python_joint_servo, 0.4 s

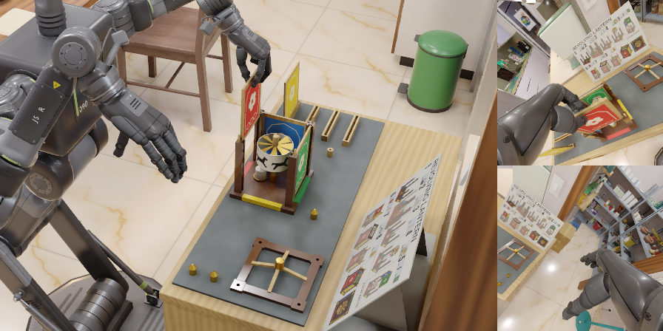R joints 107 60 -50 95 81 -113 30, 415 -360 1366, 0 0 -100, 100 0 0, 96, tips 15 -12 123, 21 106 124, 4 106 125, -13 107 122, -28 104 102. L joints 102 63 -78 131 73 -89 70, 395 222 1174, 2 -2 -100, -100 -4 -2, 1, tips 15 -39 125, 24 -54 126, 6 -55 125, -10 -42 57, -22 -41 52. Torso joints 374. Base. Camera 867 -1164 2119, -25 73 -64, 94 35 3
right.servo_j([1.863, 1.044, -0.872, 1.665, 1.420, -1.968, 0.527])
right.gripper.move(0.096)
right.move_thumb(0.015, -0.012, 0.123)
right.move_index(0.021, 0.106, 0.124)
right.move_middle(0.004, 0.106, 0.125)
right.move_ring(-0.013, 0.107, 0.122)
right.move_little(-0.028, 0.104, 0.102)
left.servo_j([1.775, 1.108, -1.360, 2.295, 1.276, -1.555, 1.218])
left.gripper.move(0.001)
left.move_thumb(0.015, -0.039, 0.125)
left.move_index(0.024, -0.054, 0.126)
left.move_middle(0.006, -0.055, 0.125)
left.move_ring(-0.010, -0.042, 0.057)
left.move_little(-0.022, -0.041, 0.052)
torso.move(0.374)
base.move(0.000, 0.000, 0.000)

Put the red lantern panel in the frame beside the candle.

left.servo_j([1.653, 1.137, -1.418, 2.348, 1.125, -1.476, 1.266])
left.gripper.move(0.000)
left.move_thumb(0.017, -0.048, 0.122)
left.move_index(0.023, -0.049, 0.124)
left.move_middle(0.006, -0.052, 0.123)
left.move_ring(-0.011, -0.042, 0.057)
left.move_little(-0.021, -0.041, 0.053)
